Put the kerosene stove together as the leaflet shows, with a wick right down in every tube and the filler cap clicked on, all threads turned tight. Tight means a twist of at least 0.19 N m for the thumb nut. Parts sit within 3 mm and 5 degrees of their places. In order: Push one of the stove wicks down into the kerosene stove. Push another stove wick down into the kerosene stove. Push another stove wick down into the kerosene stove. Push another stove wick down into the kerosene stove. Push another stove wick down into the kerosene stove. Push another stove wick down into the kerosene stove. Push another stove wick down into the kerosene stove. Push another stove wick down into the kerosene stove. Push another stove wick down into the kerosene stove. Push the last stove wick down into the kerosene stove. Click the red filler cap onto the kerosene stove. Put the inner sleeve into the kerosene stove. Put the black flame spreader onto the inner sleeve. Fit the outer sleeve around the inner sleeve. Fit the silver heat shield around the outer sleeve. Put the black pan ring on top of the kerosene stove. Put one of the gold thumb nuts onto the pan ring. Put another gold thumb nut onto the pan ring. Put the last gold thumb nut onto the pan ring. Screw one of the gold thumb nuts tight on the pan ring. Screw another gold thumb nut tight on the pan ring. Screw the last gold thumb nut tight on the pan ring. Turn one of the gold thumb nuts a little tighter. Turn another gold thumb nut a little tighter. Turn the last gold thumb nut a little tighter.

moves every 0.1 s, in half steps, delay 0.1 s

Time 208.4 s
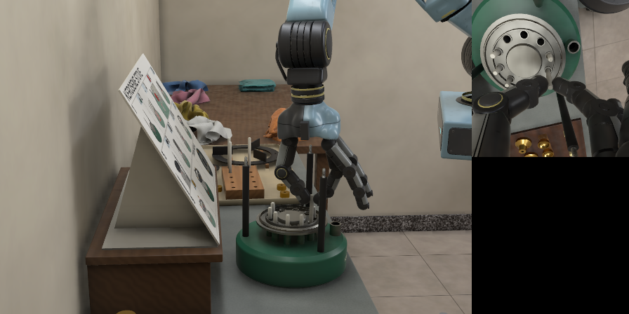C517 R533606538507600499597493477003t500485676i530599675m500511678r470595676e560464624

R500532500t500502499m500497499
Rt500499500m500501500
hold
Rt500498500
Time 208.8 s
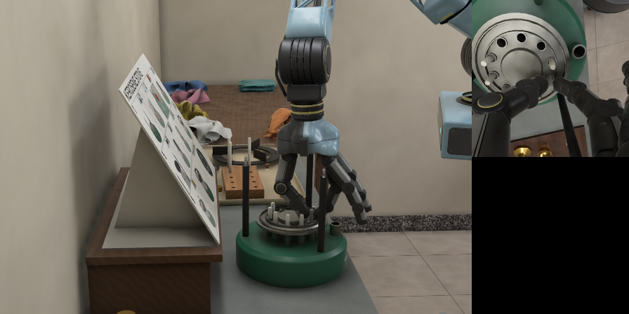C517 R533612538507600499597493477005t500485675i530599675m500513679r470595676e556468622

Rm500500499
Rt500496500m500502499
Rt500495500m500503499
Rt500495500m500503500
hold
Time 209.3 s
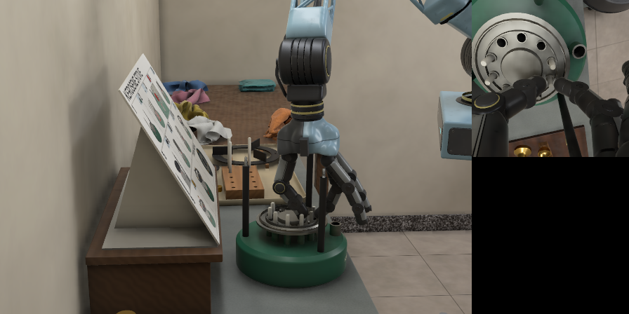C517 R533612538507600499597493477011t500482675i530599675m500516677r470595676e556467622

Rt500497501
hold
Rt500498501
hold
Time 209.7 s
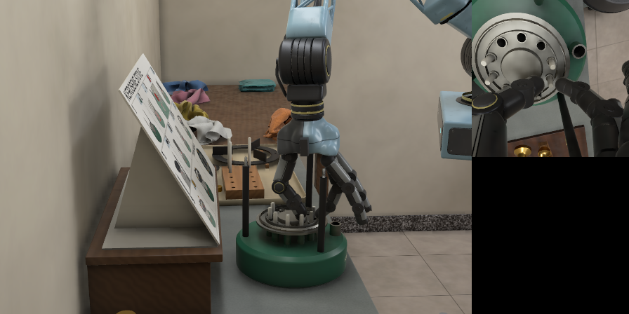C517 R533612538507600499597493477014t500480675i530599675m500517678r470595676e556467622

hold
R496474505
R486446515500502500500t500496501i500507496m500503500r500508496
R462430539500506500500t500499500i500515491r500517491
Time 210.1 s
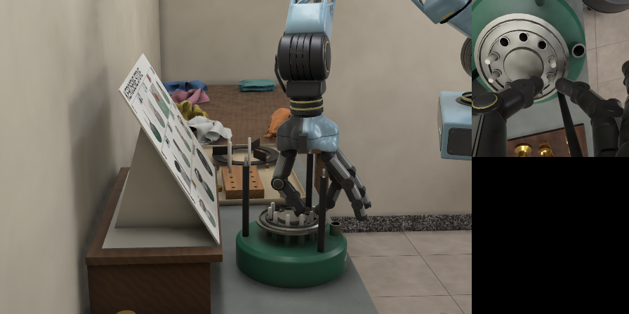C517 R532606539506600499597493477016t500478676i530600674m500517678r470596676e559465624

R438430564500512500500i500516490r500517490
R426432580501514498500t500501500i500513491r500516489
R429438586501514498500i500509493r500514489
R434448596500516500500i500508493r500511491
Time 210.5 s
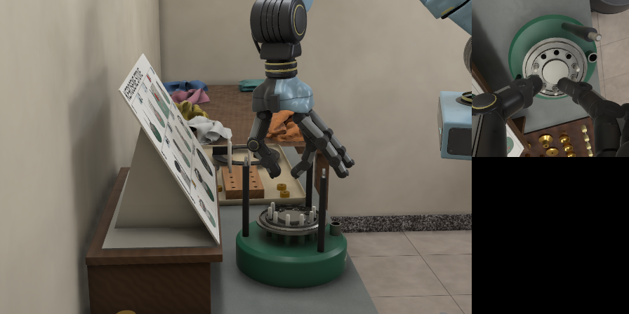C517 R520593552506600498595493469019t500478676i530616664m500520678r470615665e564460634

R440462605500518500500i500507494r500507494
R447476615500518500500
R454490619500518500500r500502499
R460496621500518500500e522500560
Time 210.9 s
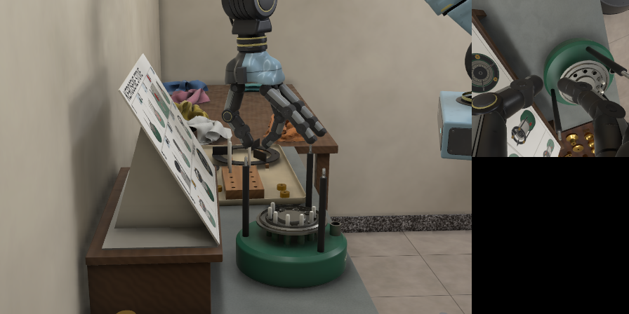C517 R507586575506600497590493458018t500478676i530624657m500520678r470624657e570457647

R463498623501518498500
R463500623501518498500
R462502622502518501500
R465504622502518501500
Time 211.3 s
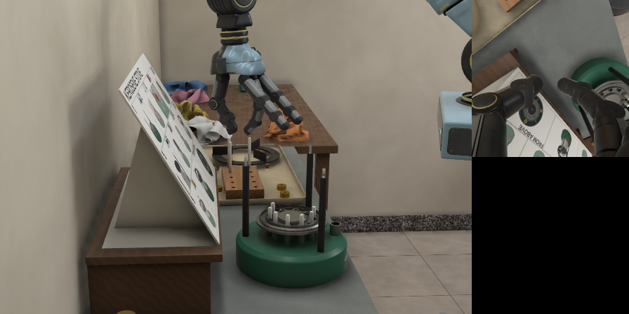C517 R499586601506600496584492446018t500478676i530625657m500520678r470625657e575457659

R471508624502518501500
R475518625502516501500
R482526622500514500500
R489536620501514498500
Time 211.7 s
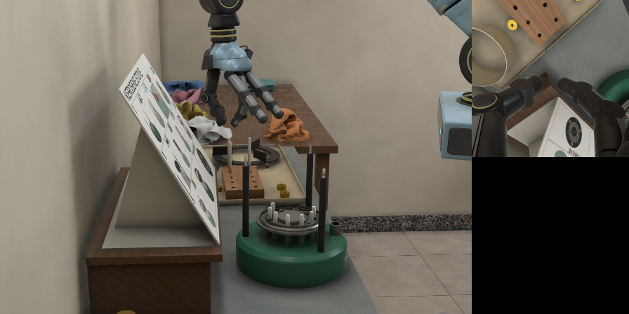C517 R493589627505600495576493436018t500478676i530625657m500520678r470625657e578459670

R494544619502512501500
R504552614502508501500
R511556607502506501500
R512554590502506501500e505528546
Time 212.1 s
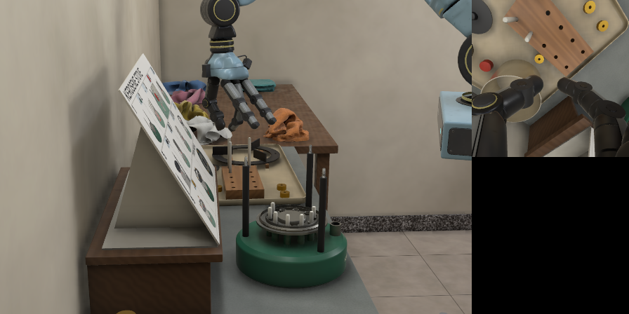C517 R492599652505600495571492430018t500478676i530625657m500520678r470625657e580464681

R510542566
R508524536
hold
hold
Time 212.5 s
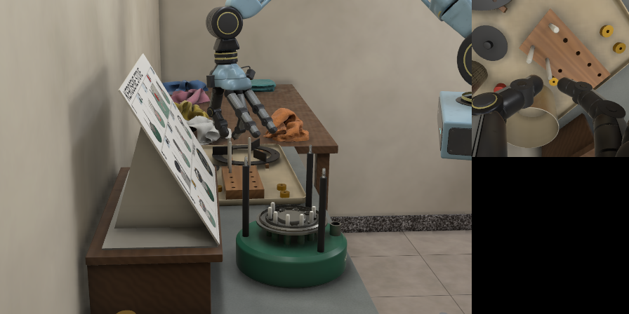C517 R493606664505600495570493429018t500478676i530625657m500520678r470625657e581469689

hold
R500514497
R501528496t500502500m500499500
R500534497t500502499m500498499
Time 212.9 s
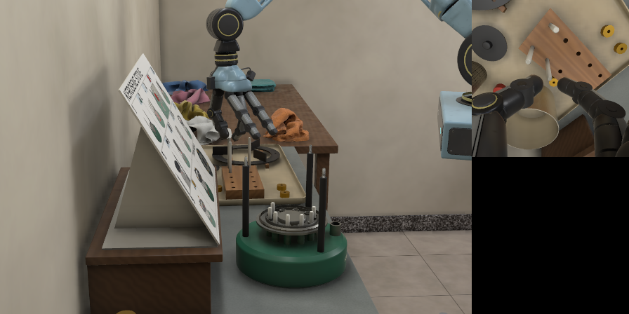C517 R493608664504600495570493429018t500478676i530625657m500520678r470625657e580469689

R500528500t500505498i500497502m500494498r500497502
R500516500500502500500t500503500i500500499m500498500r500500499
Rt500504501i500501499m500498501r500501499
Rm500498501
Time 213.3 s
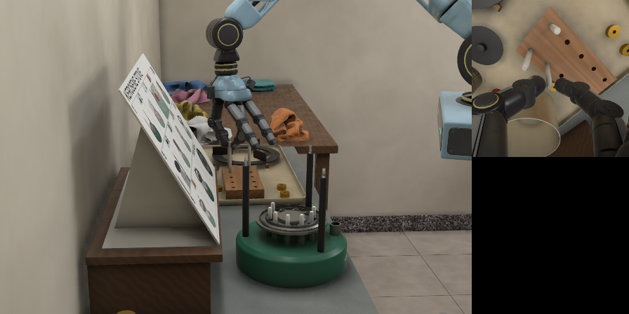C517 R493613663505600495569493428011t500482675i530623658m500516677r470623658e577472689

Rt500504501m500497501
Rt500505500m500496500
Rt500506500m500496500
Rt500502499m500498499
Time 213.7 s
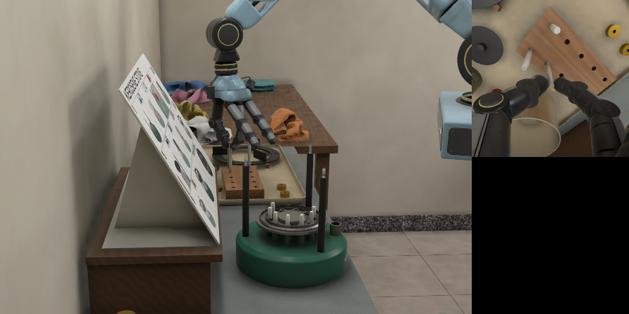C517 R493613663505600495569493428005t500486676i530625657m500514678r470625657e577472689

Rt500504498i500497502m500493497r500497502
Rt500506497i500493506m500489495r500493506
R500498500t500507497i500493506m500488495r500493506
R500486500t500508497i500492506m500488495r500492506
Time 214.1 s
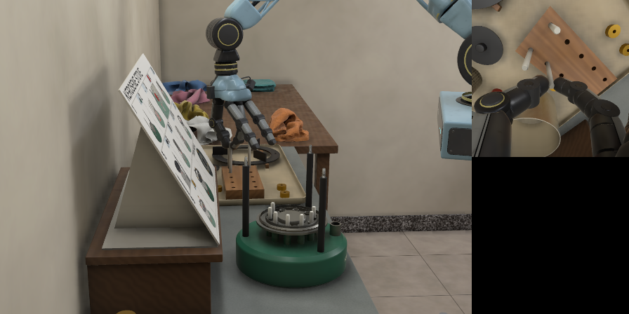C517 R493613663505600495569493428003t500487676i530620660m500513678r470621660e577472689

R501468498i500492506r500492506
R501440496i500492506r500492506
R503420487500498500500t500507497i500492505r500492505
R512420451500496500500i500492505r500492505
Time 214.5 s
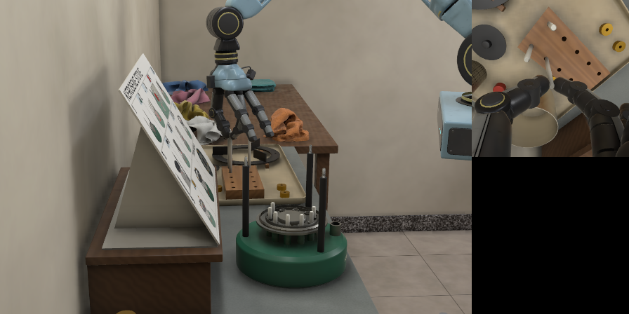C517 R494604663504600495569493428003t500487676i530611668m500513678r470611668e580468688

R521432413500494497500i500492505r500492505
R526448387500492497500i500492505r500492505
R528462378500492500500
R531468378500492500500
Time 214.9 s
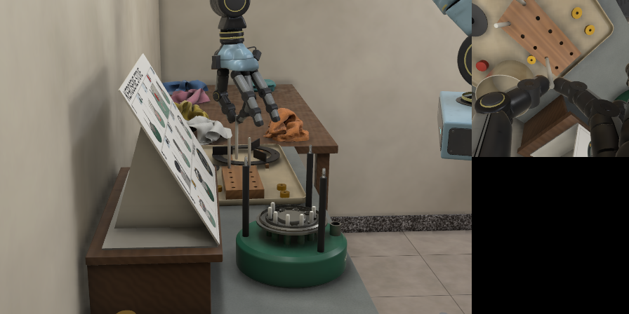C517 R498590644505600495573493432003t500487676i530601674m500513678r470601674e586458679

R529466376498490499500
R529468376498490499500
R529468376498492499500
R529468376498492499500
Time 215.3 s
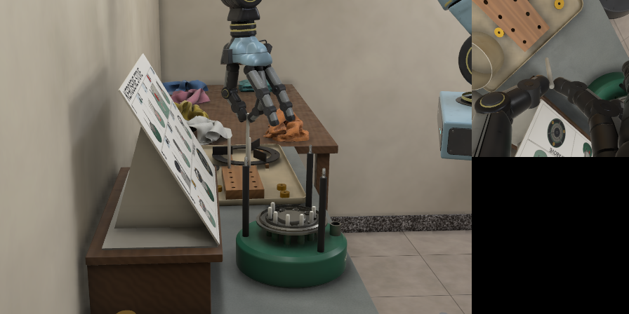C517 R505584617505600496577494437003t500487676i530599675m500513678r470599675e587452666

R529468376498492499500
R531472378498492499500
R531476375498492499500
R531492375500492500500e474504455
